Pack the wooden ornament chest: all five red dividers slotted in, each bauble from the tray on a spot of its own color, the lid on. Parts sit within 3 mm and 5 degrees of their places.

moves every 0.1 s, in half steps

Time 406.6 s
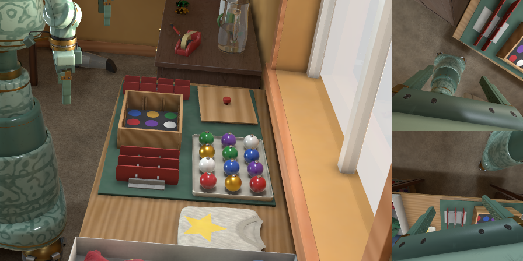C531 R433694605500600499471501596110e409573621 L440693746501600501528500404110e423614812

hold
B500498500
B501495500
B501489500
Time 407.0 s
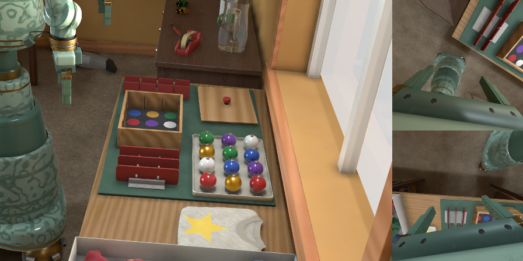C531 R433694604500600499471501596110e410573621 L441693745501600500528500404110e423614811

R501500498 L501500498 B502483500
B502477500
B503472500
B503468500
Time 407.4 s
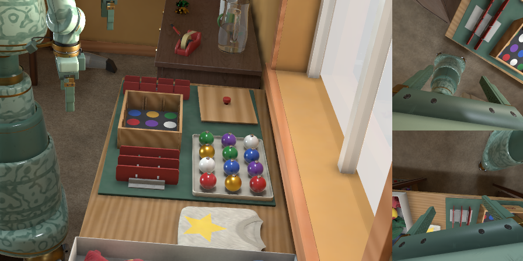C531 R437694594500600499471501596110e413573612 L445693735501600500528500404110e427614803

B504464500
B504460501
B505456501
B505453500
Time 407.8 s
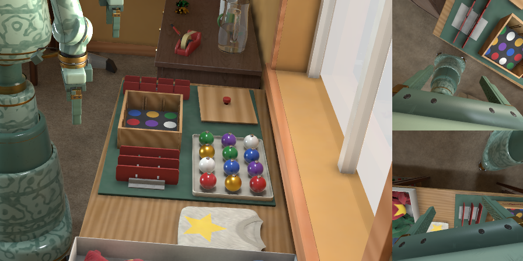C531 R444694578500600499471501596110e420573597 L452693719501600500528500404110e433614787

B505451500
B505449500
B505448500
B506449500
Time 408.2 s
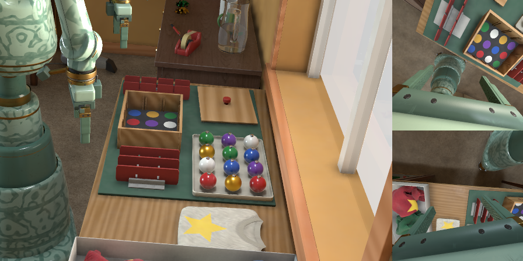C531 R452694558500600499471501596110e428573577 L460693699501600501528500404110e441614767

B506449500
B505450500
B505451501
R498500499 B505454501
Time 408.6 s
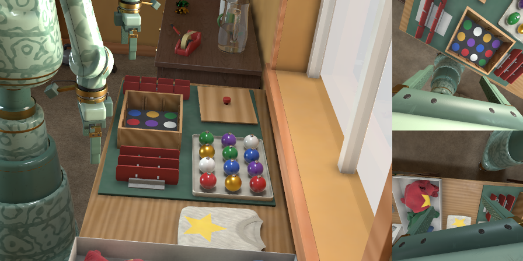C531 R460694540500600499471501596110e437573557 L467693681501600501528500404110e450614747

B504457500
B504460500
B504464500
B503468500
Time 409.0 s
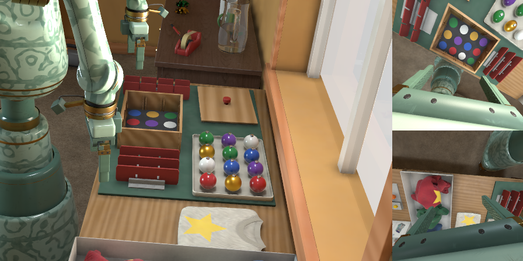C531 R467694523500600500471501596110e443573541 L475693664501600501528500404110e456614732

B503473500
B503478500
B502484500
B501489500
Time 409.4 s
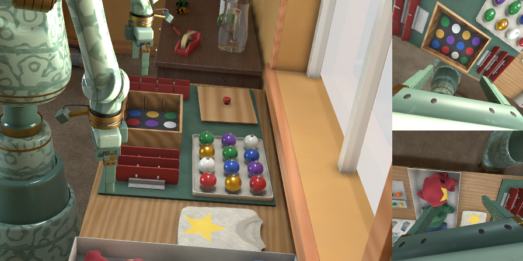C531 R471694515500600500471500596110e447573532 L478693656501600501528500404110e460614722

hold
hold
hold
hold
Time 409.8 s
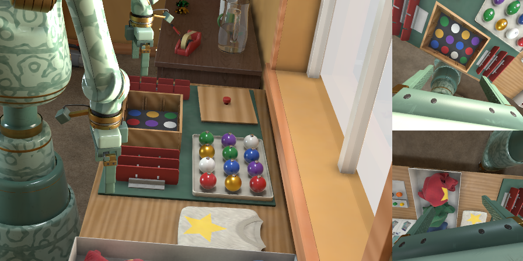C531 R471694515500600499471501596110e448573531 L478693656501600500528500404110e461614721

hold
hold
hold
hold
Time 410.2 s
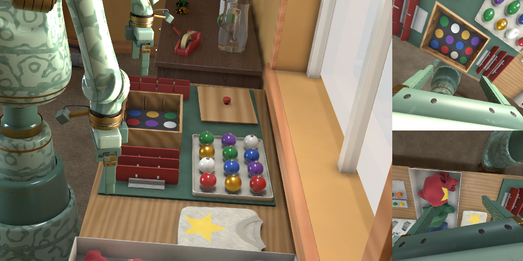C531 R471694514500600499471501596110e448573531 L478693655501600501528500404110e461614721

L501506513500502500460
L502514528500504500460
L508528552500506500460
L510540574500508500460
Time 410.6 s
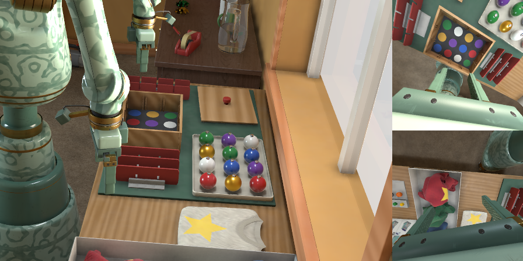C531 R471694514500600499471501596110e448573531 L480696661501600501526500403049e460615726

L512548589500510500479
L514552598500512500500
L515552600500512500500
L513552599500512500500
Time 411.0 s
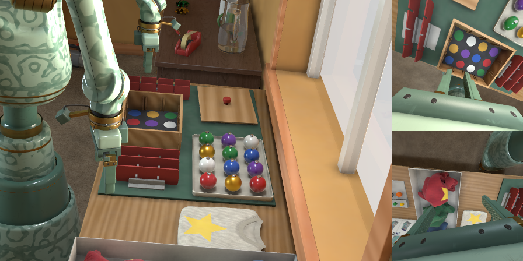C531 R471694514500600499471501596110e448573531 L483707681500600500518500402028e454619739

L513554599500512500500
L515554600500512500500
L516552598500512500500
L516552598500512500500
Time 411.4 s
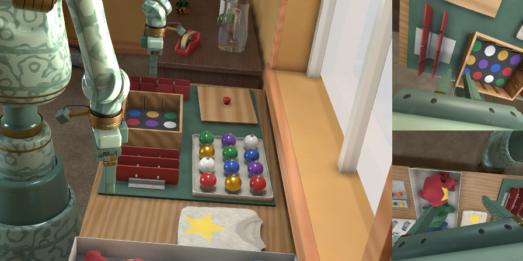C531 R471694514500600499471501596110e448573531 L488720705500600499508499400028e448624749

L513552593500512500500
L512550582500510500500
L508546560502506499500
L506538539502504499500
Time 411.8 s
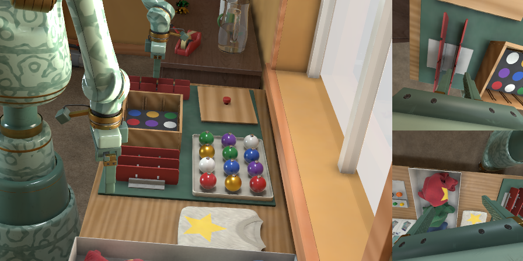C531 R471694515500600499471501596110e448573531 L490731720500600500501500400028e444631753

L503520518
hold
L498498499500500500500
hold
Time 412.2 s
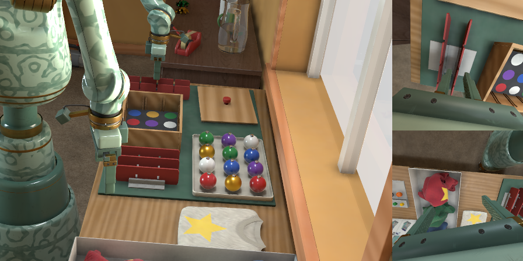C531 R471694514500600499471501596110e448573531 L491732721500600500500500400028e443633753

L500500500
hold
hold
hold
L501506496
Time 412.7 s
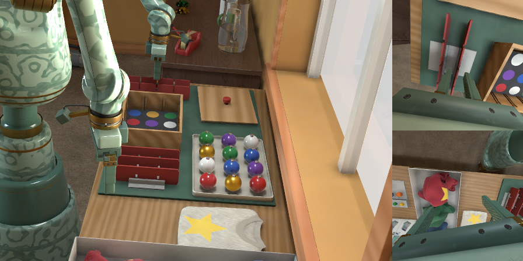C531 R471694514500600499471501596110e448573531 L491732721500600500500500400028e443633753

L505516495
L503532497
L500546500
L498554501
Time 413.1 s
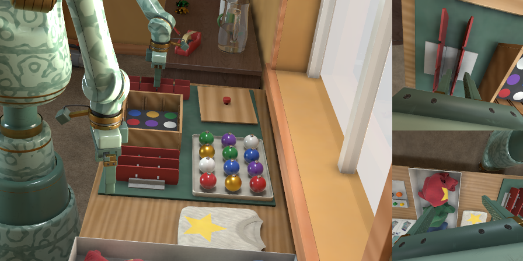C531 R471694514500600499471501596110e448573531 L492740721499600500501500400028e444638750

L500550500
L500538500
L500522500
L499510502
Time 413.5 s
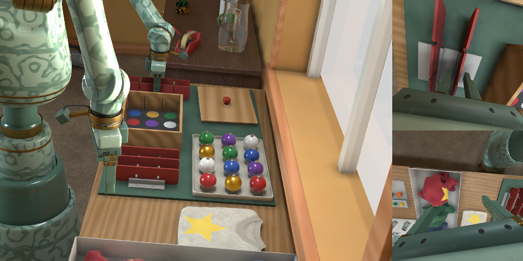C531 R471694514500600499471501596110e448573531 L492747721499600500501500400028e445644747

hold
hold
L500498500500500500472
hold
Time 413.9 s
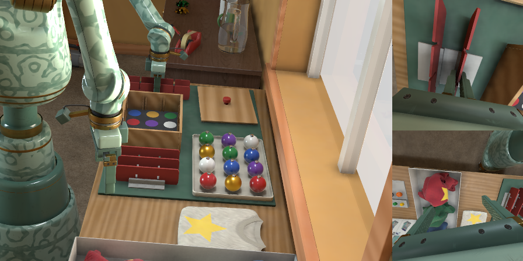C531 R471694514500600499471501596110e448573531 L492748721499600500501500400011e444644747

hold
hold
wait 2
L498488499
L498472499
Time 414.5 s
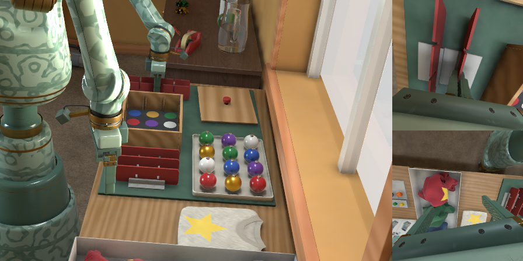C531 R471694514500600499471501596110e448573531 L492747721499600500501500400003e444644747

L500446500
L501426498
L500420494500496500500
L498428485500488500500
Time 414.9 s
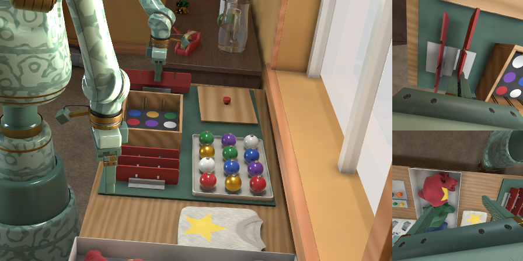C531 R471694514500600499471501596110e448573531 L492733720500600500502500400003e444633752

L497448468500474500500
L494470448499458502500
L489488428499444502500
L488496418500434500500
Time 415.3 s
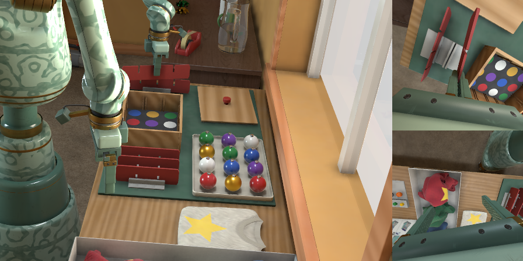C531 R471694514500600499471501596110e448573531 L490726710500600500530500405003e446630751

L487500413500430500500
L485500413500428500500
L485500413500428500500
L487498413500428500500
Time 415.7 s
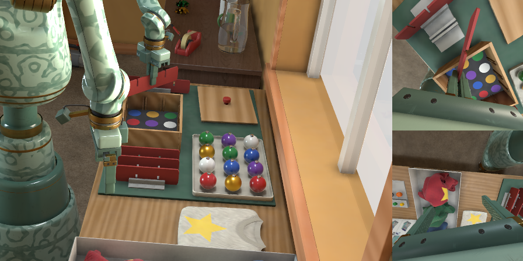C531 R471694514500600499471501596110e448573531 L487726692500600500574500432003e451634742

L487500413500428500500
L487500415500430500500
L487508421500434500500
L489514430500442500500
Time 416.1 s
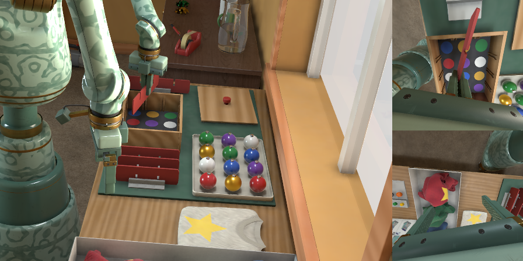C531 R471694514500600499471501596110e448573531 L484726674499600500597501477003e454640732

L492514448498458499500e504532466
L494510469498474499500e500526479
L496506486500488500500
L499502498501496498500
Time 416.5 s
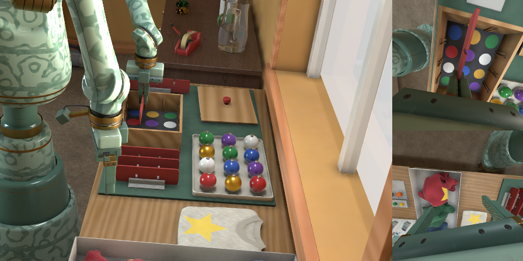C531 R471694514500600499471501596110e448573531 L482729666500600500600500500003e455645727

L500500500
L500500500500500500500
hold
hold
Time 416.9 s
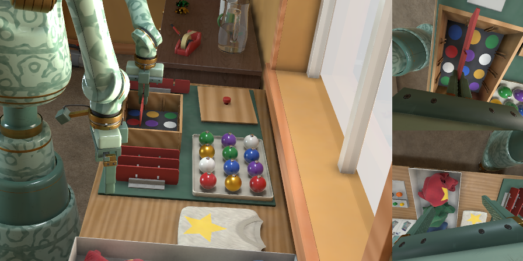C531 R471694514500600499471501596110e448573531 L482729666500600500600500500003e455645726

hold
L499500502
L501502502
L501506502
L499510502
L499510502
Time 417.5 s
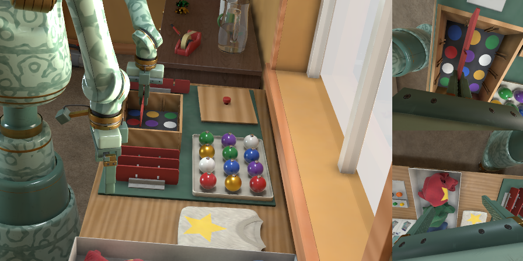C531 R471694514500600499471501596110e448573531 L483730666500600500600500500003e454646726

L500510500
L498510499
L498512499
L500512500
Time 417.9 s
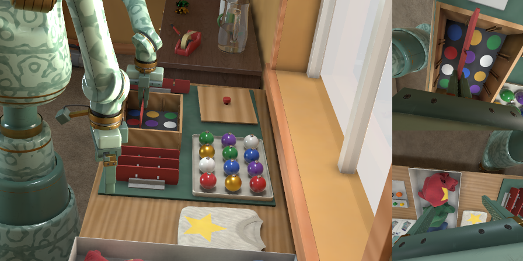C531 R471694514500600499471501596110e448573531 L483733666500600500600500500003e454647726

L500510500
L500510500
L500510500
L498510499
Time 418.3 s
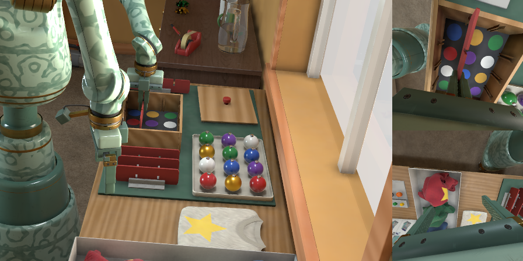C531 R471694514500600499471501596110e448573531 L483735666500600500600500500003e454649725

L498510499
L500510500
L499512502502498501500
L499512502
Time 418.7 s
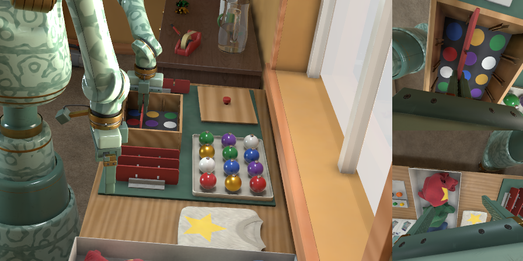C531 R471694514500600499471501596110e448573531 L483738666500600500600500501003e453650724

L498510499501500498500
L498510499
L499510502
L499510502
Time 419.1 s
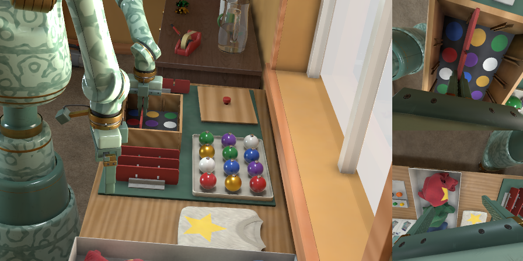C531 R471694514500600499471501596110e448573531 L483740666501600500600499501003e453652723

L500512500
L498512499
L498510499
L500510500
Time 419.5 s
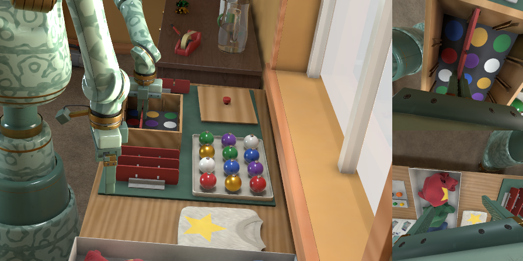C531 R471694514500600499471501596110e448573531 L483743666501600500600499501003e452653722

L500512500
L498510499
L498510501
L499510502
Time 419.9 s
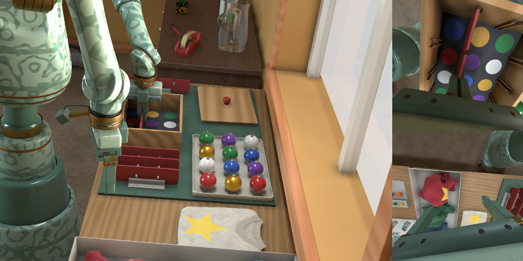C531 R471694514500600499471501596110e448573531 L483745666501600500600499501003e452655722

L500510500499500502517
L500506500
L498502499500500500500
hold
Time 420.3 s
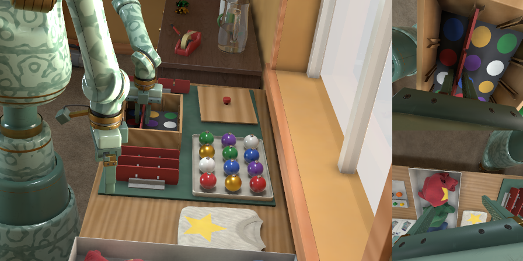C531 R471694514500600499471501596110e448573531 L483747666500600500600500500020e451656721

hold
hold
L499488502
L501472502
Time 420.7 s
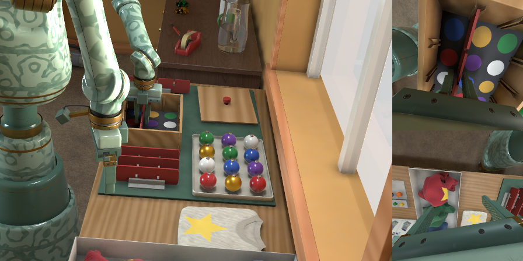C531 R471694514500600499471501596110e448573531 L482746666500600500600500501020e452655721

L502450501
L502432501500498500500
L501432511500492500500
L503442526500482500508
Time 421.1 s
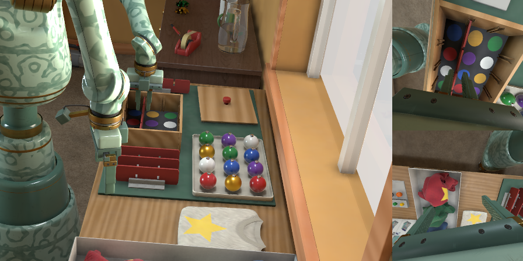C531 R471694514500600499471501596110e448573531 L483733667501600500600499503020e454647726

L507462550499466502500
L508482573499452502500
L508496590500442500500
L509500600502434501500
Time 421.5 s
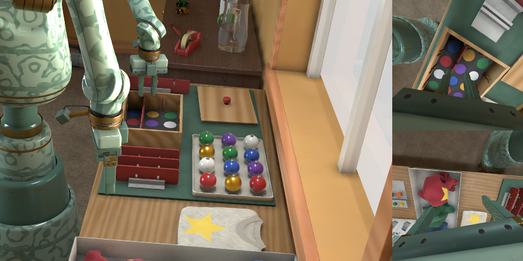C531 R471694514500600499471501596110e448573531 L485728681500600500594500535028e450644738

L510502603502432501500
L512500603500430500500
L510500603500430500500
L510500603502432501500
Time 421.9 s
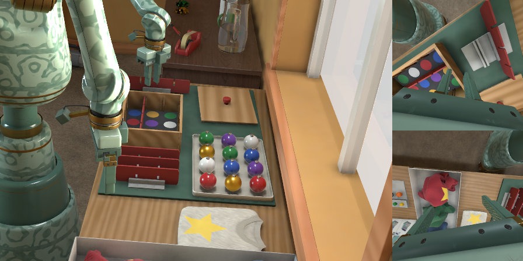C531 R471694514500600499471501596110e448573531 L488728703500600499564500577028e441645751

L510500605502432501500
L511500601500434500500
L510506594500438500500
L509510584502446501500
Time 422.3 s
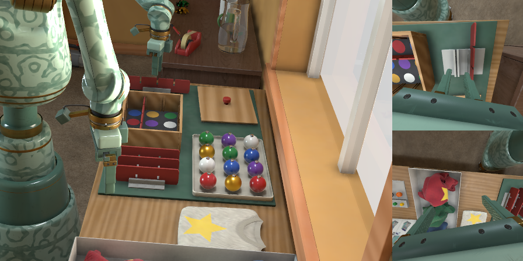C531 R471694514500600499471501596110e448573531 L491729724500600499520501598028e433645759

L506512558502462499500
L503514534502476499500
L500510515500488500500
hold
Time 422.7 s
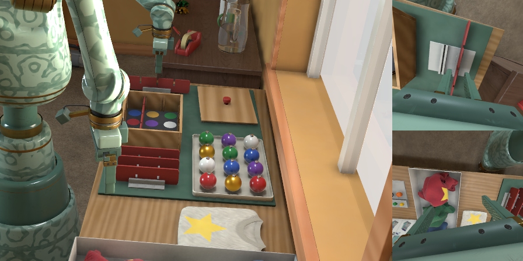C531 R471694514500600499471501596110e448573531 L492731733500600500499500600028e431647760

L500500500
hold
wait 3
L498506499
L496516499502502499500
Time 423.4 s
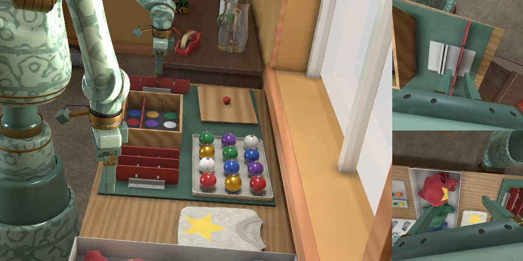C531 R471694514500600499471501596110e448573531 L492732733500600499500501600028e431647760

L496534499
L498548499
L499554502
L499550502
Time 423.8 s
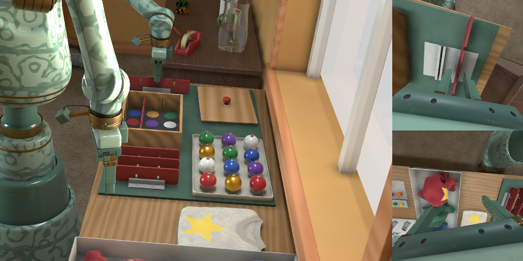C531 R471694514500600499471501596110e448573531 L492741733500600500500500600028e432652756

L500538500
L500524500
hold
hold
